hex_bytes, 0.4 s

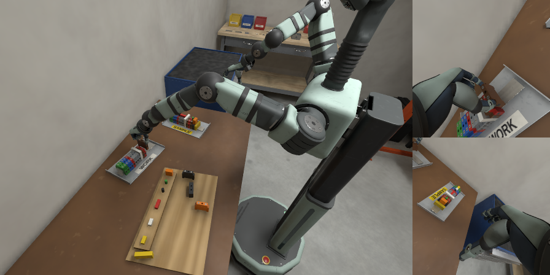R 152 440 888, 0 100 0, -82 0 58, 81, tips 13 -10 103, 18 89 104, 3 89 105, -11 90 102. L -272 637 655, 0 100 0, 89 0 -45, 24, tips 13 -14 104, 13 -63 105, 6 -37 53, -8 -36 46. Base. Camera 718, 3 68 74, 100 -5 0

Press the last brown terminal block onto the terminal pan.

8047FF7FF8008008000008008008008008008008008008008008008007F581988A7F98037FDE4A800800800800800800800800800800800800800800800
